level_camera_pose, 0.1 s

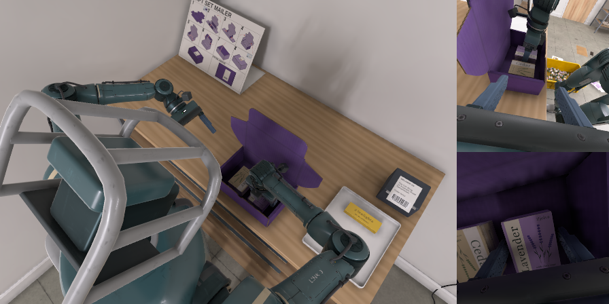R 107 943 427, 10 99 10, 74 -1 -67, 79. L -100 794 577, 64 49 -59, -68 1 -73, 80. Base. Camera 1811, -1 84 55, 100 2 0
R527736357510599510574499433079 L475698394564549441432501427080 B500500500

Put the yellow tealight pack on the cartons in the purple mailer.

R527725357510599510574499433063
